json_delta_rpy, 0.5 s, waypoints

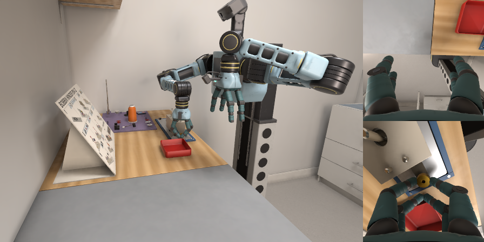R 338 51 34, 0 0 -100, -88 48 0, 20, tips 19 -18 130, 19 18 130, -19 6 127, -19 -7 127. L 286 361 219, 0 0 -100, 0 -100 0, 112, tips 19 66 131, 19 -66 131, -19 -66 131, -19 66 131. Base. Camera 658 1001 406, -30 -91 -29, -95 31 2

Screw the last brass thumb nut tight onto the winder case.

{"right": {"position": {"x": -17.8, "y": 0.4, "z": -0.1}, "rotation": {"roll": -0.1, "pitch": 0.1, "yaw": 58.0}, "grip": 0.19, "thumb": {"thumb_x": 0.0, "thumb_y": -0.4, "thumb_z": 0.4}, "index": {"index_x": 0.0, "index_y": -2.5, "index_z": -0.9}, "middle": {"middle_x": 0.0, "middle_y": 4.7, "middle_z": 2.0}, "ring": {"ring_x": 0.0, "ring_y": -4.5, "ring_z": 2.0}}, "left": {"position": {"x": -0.2, "y": 0.2, "z": 0.0}, "rotation": {"roll": 0.1, "pitch": -0.1, "yaw": 0.0}}}
